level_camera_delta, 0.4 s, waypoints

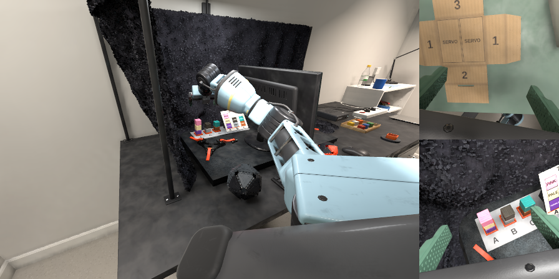R -33 203 785, -14 66 73, 98 0 19, 110. L -265 245 -227, -9 98 -19, -17 17 97, 110. Base. Head -69 27. Camera 1190, 0 46 89, 100 0 0

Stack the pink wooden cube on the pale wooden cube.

R517503481503491501500 L500500500 B500500500 E500500
